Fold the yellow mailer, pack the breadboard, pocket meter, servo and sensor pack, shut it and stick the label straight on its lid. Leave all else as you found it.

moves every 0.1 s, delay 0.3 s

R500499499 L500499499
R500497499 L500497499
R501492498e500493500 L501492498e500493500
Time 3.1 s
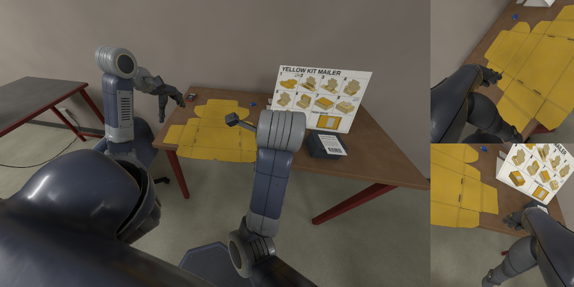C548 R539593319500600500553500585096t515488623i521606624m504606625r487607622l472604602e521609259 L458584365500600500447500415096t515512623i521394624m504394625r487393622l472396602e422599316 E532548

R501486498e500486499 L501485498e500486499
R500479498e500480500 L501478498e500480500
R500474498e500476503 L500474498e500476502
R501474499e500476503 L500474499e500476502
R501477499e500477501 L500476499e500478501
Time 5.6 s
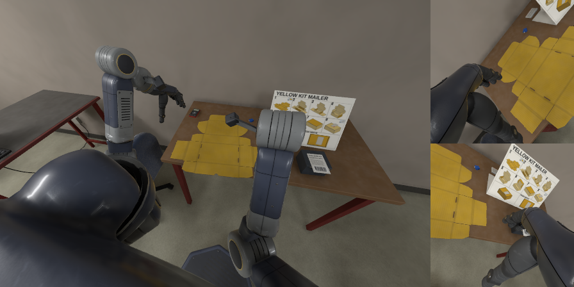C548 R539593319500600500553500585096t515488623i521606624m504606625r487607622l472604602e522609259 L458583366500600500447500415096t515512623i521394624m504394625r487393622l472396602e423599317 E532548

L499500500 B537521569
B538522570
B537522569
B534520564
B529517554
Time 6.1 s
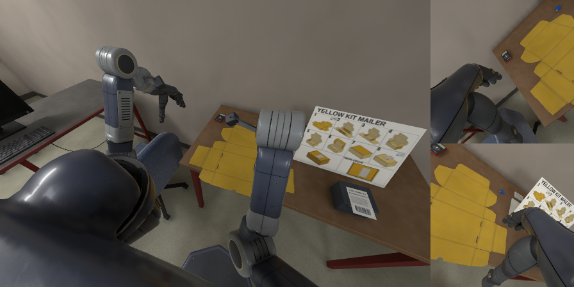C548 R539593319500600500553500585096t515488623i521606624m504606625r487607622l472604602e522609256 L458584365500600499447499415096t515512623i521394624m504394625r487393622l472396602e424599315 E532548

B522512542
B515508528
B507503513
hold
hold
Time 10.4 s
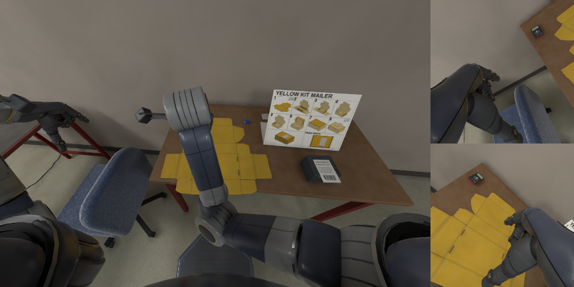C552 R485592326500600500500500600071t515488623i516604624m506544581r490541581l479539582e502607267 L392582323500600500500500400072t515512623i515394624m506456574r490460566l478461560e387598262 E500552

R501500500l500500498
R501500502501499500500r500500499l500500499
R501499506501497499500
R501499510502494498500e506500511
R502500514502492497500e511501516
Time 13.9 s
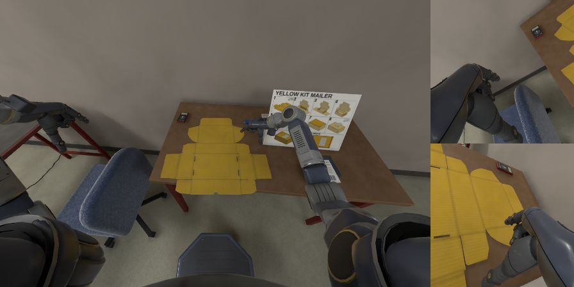C552 R547641370490599500425492565072t515488623i515606624m506544574r490540566l478539560e584613282 L391582323500600500500500400072t515512623i515394624m506456574r490460566l478461560e387598261 E500552

hold
hold
R501499498
hold
R501499498
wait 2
R500503499500497500500t500504501i500496501 L513513508500507500500t500499500i500501500e500505493
R500507499500494501500t500508502i500492502m500500499r500500499l501500499 L526527518501514499500t500491502i500508502m500500499r500500499l501500499e500508485
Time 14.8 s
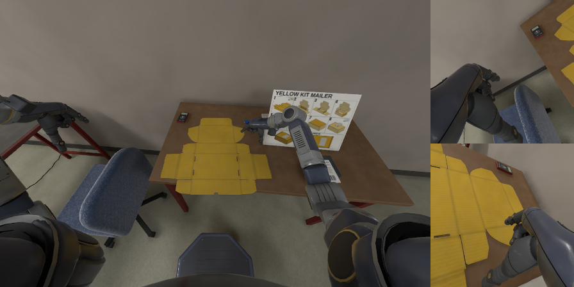C552 R547641370490599500425492565072t515488623i515606624m506544574r490540566l478539560e584613282 L391582323500600500500500400072t515512623i515394624m506456574r490460566l478461560e387598261 E500552

R500508499501493501500t500502501i500498501m500499500r500501500l501500500 L531533522501516498500t500497501i500502501m500501500r500501500l501500500e501508485
R500508499501493500500t500506500i500493500r500500501 L531533522501517498500t500493502i500508502r500501500e506511494
R501508499501493500500m500500501r500500501 L531533521502517499500t500485502i500516502m500500498r500500498l500499498e512515503
R500507499501493500500t500508500i500492500 L532533522502517499500t500496500i500505500m500499500r500499500l500499500e515517507
R500508500501493500500i500495499 L531533522501516498500i500499499m500500501l500500501
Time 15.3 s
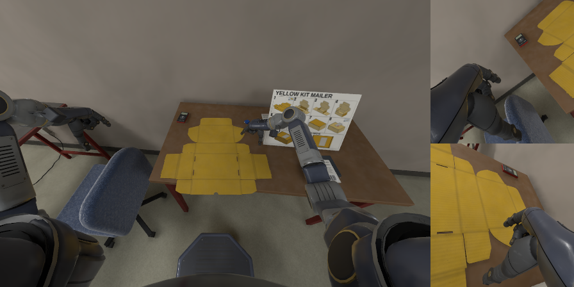C552 R547644370489599500419491559064t515493624i515600625m506543574r490540566l479539559e584612283 L402594331502600500480500402065t515507624i515399625m506457574r490460566l479461559e387600257 E500552

R500508499500493500500t500505499i500494496 L531533521501516498500t500503499i500498499r500500501
R501508499500493500500t500505497i500494493 L531533521502516499500t500499499
R500507499501493500500t500506493i500492487 L530532521502517499500t500497500i500503499
R500507499501494500500t500510486i499496492 L530532522502517499500t500497500i500503497
R500508499501494500500t501511485i500497492 L531533522502516499500t500496499i500505494
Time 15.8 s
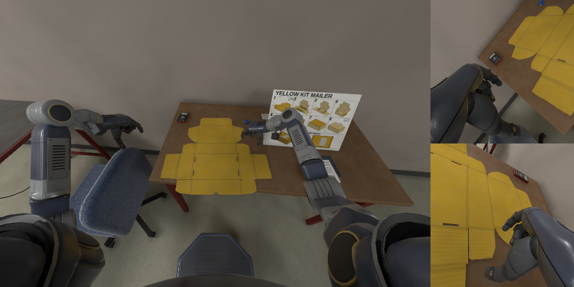C552 R547649370489599499412491547047t515503624i515587623m506544575r490540566l479539560e583611285 L418612343504600501451503413054t515501625i515408626m506457574r490460566l479461560e394608260 E500552

R501510499501494500500t500504492i501496495 L531533521501516498500t500497498i500504493
R501512499501495500500t500502497i501497497 L530532521501516498500t500496495i500504492
R500515499t500506499i501494499m500500498r500500498l500501499 L530532521502516499500t500496493i500504493e510496522
R500518499t500502498i500499499m500500499r500500499l500501500 L530532521502516499500t500494490i500504492
R500519498t501506498i501494497m500500499r500500499l500500499 L530532522502516499500t499495491i500504493
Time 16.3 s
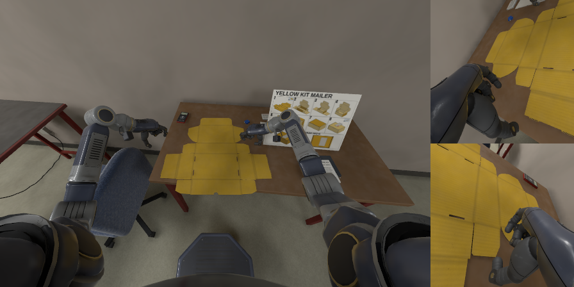C552 R547654370490599500407490536030t516515608i516578609m506544575r490540566l479539560e582609287 L435630355507600500426506433044t515495623i515415618m506457574r490460566l479461560e401611269 E500552

R500517499t500498499i500501499m500500501r500500501l500500501 L530532522502516499500t500495492i501504496
R500513499t500498500 L526533519501515499500t500495494
R500509499500500500500 L521534515501513499500t501496496
R500506498 L513537508501507499500t500496499i500505499m500500499r500500499l500500499
R500504498 L506537503t501493499i501509497m500500497r500500497l500500497
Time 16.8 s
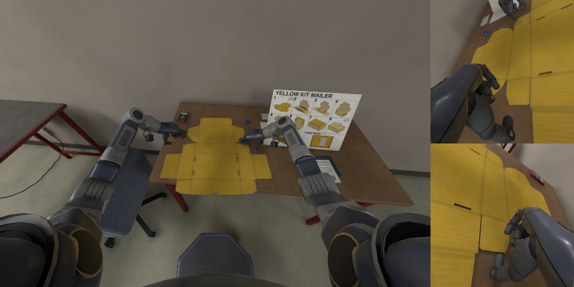C552 R547664370489599500407490535024t517519606i517574607m506544574r490540566l479539560e580610288 L451649367509600500409508458032t515486610i516422608m506457574r490460566l479461560e409608282 E500552

R500504498 L501528499t501500499i500499500m500499500r500500501l501500500
R499504499 L500516498501500500500t500502499m500500501r500500501l500500501
L500507499
hold
hold
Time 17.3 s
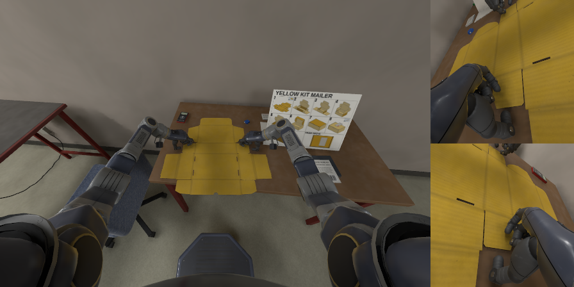C552 R547667370489599500407490535027t516518606i516576607m506544574r490540566l479539560e579610288 L456666371510599499406510467024t516481607i517427607m506456573r490460565l479461559e419607290 E500552

R493502499t500499500 L507501499
R486501499 L513501498
R487501499 L513501498
R492501499 L509500498
R494498498 L507498498
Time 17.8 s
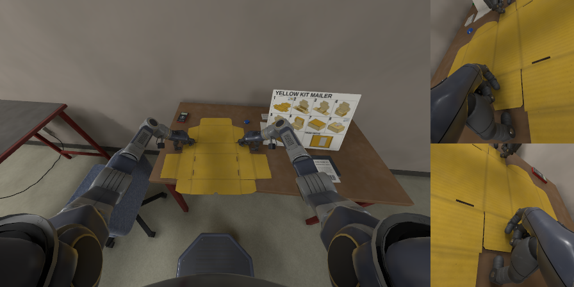C552 R545667370490599500407490535027t516518606i516576607m506544574r490540566l479539560e578610289 L458667372510599500406510467028t516483606i516423608m506457574r490460566l478461560e420607291 E500552

R494495498 L506495498t502498500
R494491499 L506491498e496498500
R494487499t502503499 L507487498t503496498
R491484498t502504498e503496502 L509483498
R489482498500501501500t503505498 L512481498500499499500t503495497
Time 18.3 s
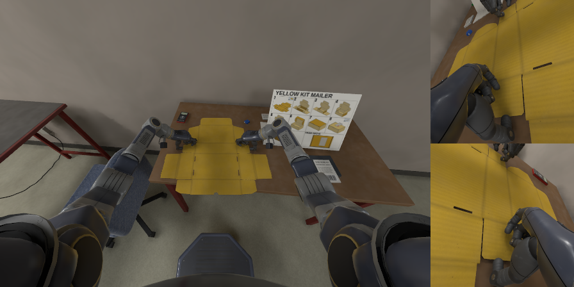C552 R542666370490599500407491535030t515514608i516576607m506544574r490540566l479539560e577611288 L460666371510600500406509467031t514486608i516423608m506457574r490460566l478461560e420608290 E500552

R485481499499504501500t503506497 L515481499499495499500t503494497
R482483500499507501500 L518482499499492499500t504494497
R478486501499509501500t504506497 L522485500499491499500t503494497
R476491501498510501500 L525490500498491499500
R474501502498511500500 L527501501498489499500
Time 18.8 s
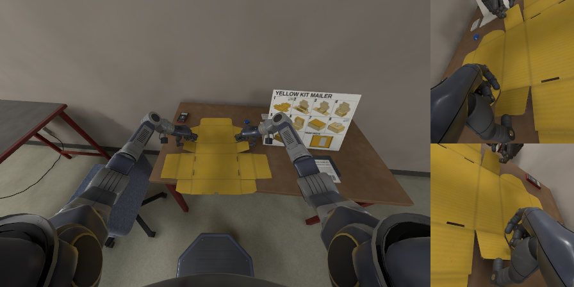C552 R539656371490599500408491539029t515516607i516576607m506544574r490540566l479539560e579610288 L463657372510600500408509462029t515484607i516423608m506457574r490460566l478461560e418607291 E500552

R472510502498512500500 L527510502498488500500
R472516502498512501500t499498501 L527516502498487500500t500502501
R474520503498512500500t498495502 L526519503498487500500t499505502
R477512504499513500500t498496502 L524512504499487499500t499504501
R481513500499513500500t499497501 L519512500499488499500t499503501m500500502
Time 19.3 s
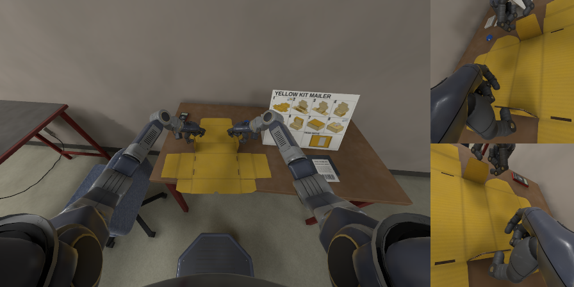C552 R527651374490599500418492556021t519523604i516576607m506544574r490540566l479539560e577612290 L475651374510600500417508446022t518477604i516423608m506457574r490460566l478461560e419608292 E500552

R484514499500513501500 L516513498500488499500t499503501e506505497
R488516499500512500500 L512516499500487500500
R492519500499512500500 L507519500499487500500t499501500
R496519501499512500500 L504519501499489500500
R499513501 L501512501500493500500
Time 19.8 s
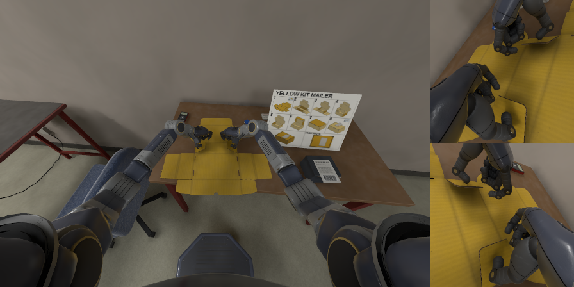C552 R517660373489599499433493574027t516517606i516576607m506544574r490540566l479539560e571617284 L486660374511599500432507427028t517483606i516423608m506457574r490460566l478461560e424612288 E500552

R501504499500502500500 L499504499
R509488500 L491488500
R519470500t500499500e515496500 L480469499
R528459495501497500500 L471459495501503500500
R533462488501494500500 L467462488501506500500
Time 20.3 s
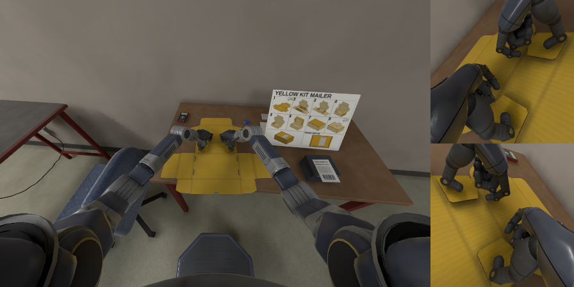C552 R516665374489599499443495582027t516518606i516576607m506544574r490540566l479539560e568619284 L487665375511599500442506419027t515482606i516423608m506457575r490460566l478461560e427614288 E500552

R537472483501490500500 L463471483501510500500
R541481479501487500500 L459481479501513500500e476497486
R542490474501485500500 L458490475501515500500
R540497470501485500500 L459497471501515500500
R537504466501485500500 L463504467501515500500
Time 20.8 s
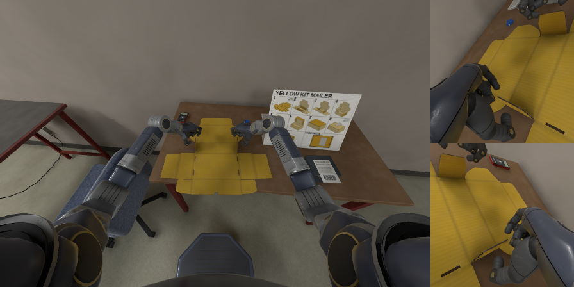C552 R533648369490599500435493576027t516517606i516576607m506544574r490540566l479539560e577618280 L470647370511599501434508425028t516483607i516423608m506457575r490460566l478461560e417613282 E500552

R534510463501485500500 L466510463501515500500
R532513462501486500500 L468513462501515500500
R531515462501486500500 L468515462501515500500
R530517463501485500500 L469517463501515500500e494504476
R528519465501485500500 L471519465500515500500
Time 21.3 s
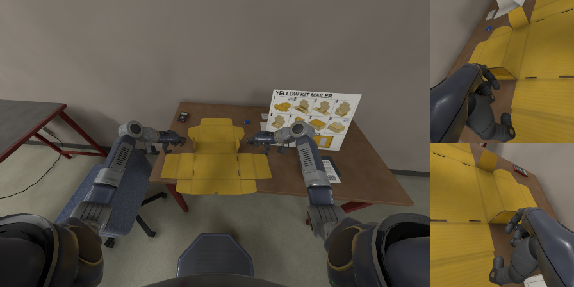C552 R553649352490599500417491556027t516517606i516576607m506544574r490540566l479539560e584621268 L450649353511599501417509445028t516483607i516423608m506457575r490460566l478461560e408617269 E500552

R522526473500489500500e502503485 L478526473500510501500
R514533482e499504489 L486533482500505500500
R507529491499498500500 L493528491
R502519496 L498519497
R500509499 L500509499500501501500
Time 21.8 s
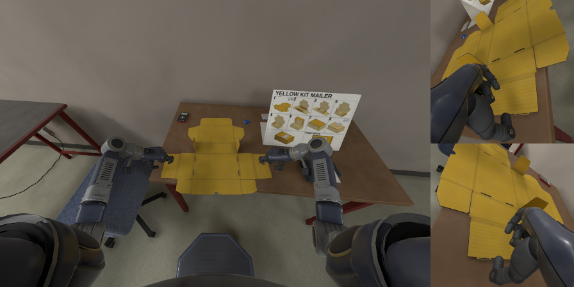C552 R567660335489599500407490536027t516517606i516576607m506544574r490540566l479539560e584625256 L435661336510599500407510465028t516483607i516423608m506457575r490460566l478461560e407621256 E500552

hold
Lt501500500
hold
R499502500 L502502499
R494502500 L508501499
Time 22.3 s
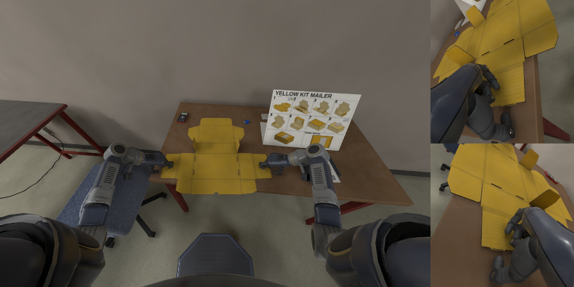C552 R568667334490599499407491535027t516518606i516576607m506544574r490540566l479539560e583626255 L434667335510600500406510467028t516482606i516423608m506457575r490460566l478461560e409622254 E500552

R489501500 L514501499
R488501500 L513501500
R491500500 L509500499
R493498499t501500500 L507498499
R493495499t501502500 L506494499
R493490499 L506490499
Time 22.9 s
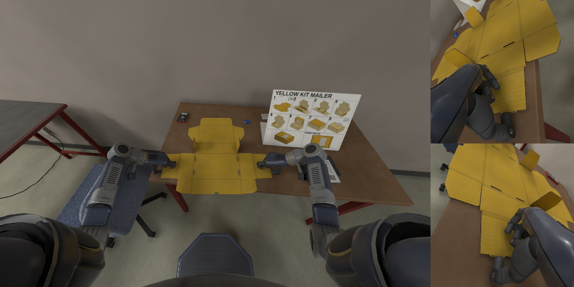C552 R565667334490600499407491535028t516517607i516576607m506544574r490540566l479539560e582626255 L437667335509600500406509467028t516483607i516423608m506457575r490460566l478461560e410623254 E500552

R493486498t502504498 L507486498t502497499
R490485498t503505497 L510485498t502496498
R487485499 L513485498t503495498
R483486499t504506496 L517485499t503494497
R478487499 L522486499
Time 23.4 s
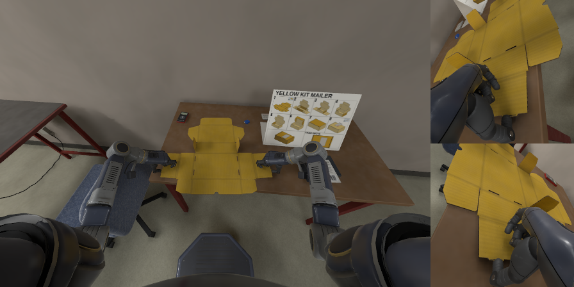C552 R564663334490600499407491535030t514514608i516576607m506544574r490540566l479539560e582626255 L439663335509600500406509467031t515486608i516423608m506457575r490460566l478461560e410623254 E500552

R473490498t504507496 L527489498t504492496e502501502
R470494498t502503499i500496501 L530494498499499498500t502496499i500504500
R471500499499506501500t501501500 L529499498498493498500t502499500i500505500
R474505499498514500500t501499501i501492500 L527504498498486499500t502500501i501508500
R477511497498517501500i502488500 L524510497498483500500i501512500
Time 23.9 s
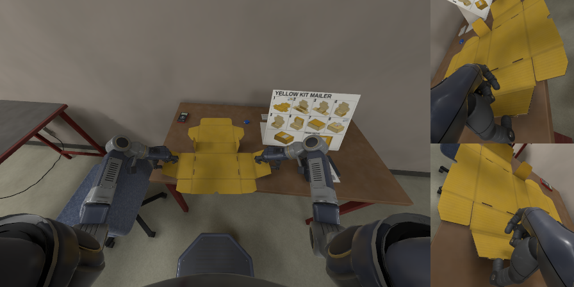C552 R560654335491600500407492535030t515515607i516576607m506544574r490540566l479539560e583626257 L443654336508600501406508466031t514486607i516423608m506457575r490460566l478461560e409622257 E500552

R480515496498516501500i501488500 L522514496498484499500i501512500
R485517496498511502500t505502500i500499499l500500499 L517516496498490498500t507497500i500501499
Rt507510499i501494496m500500498r500500498l500500498 Lt508490498i501506496m500500498r500500498l501500498
Rt508516497i503487492m500500497r500500497l500500497 Lt509485497i503513493m500500497r500500497l501500497
Rt506516497i504482490m500500497r500500497l501500497 Lt507484497i504518490m500500497r500500497
